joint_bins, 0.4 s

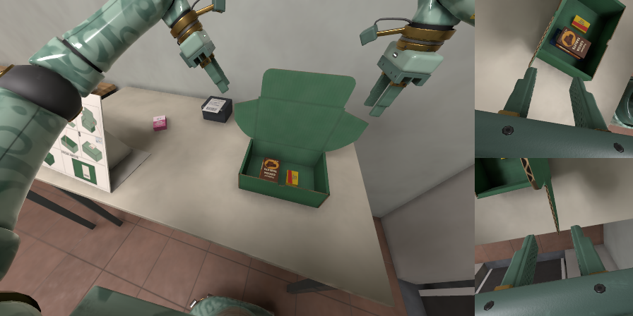R joints 117 31 -82 66 148 -138 3, 616 -238 262, -1 1 -100, 100 -6 -1, 40. L joints 107 33 -65 71 146 -113 4, 612 141 283, 2 -55 -84, -97 -21 11, 40. Torso joints 215. Base. Head 12 48. Camera 199 17 466, 65 14 -74, 21 -98 0

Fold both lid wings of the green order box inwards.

128 128 128 128 128 128 128 92 100 112 152 82 125 120 40 92 128 128 128 128 128 128
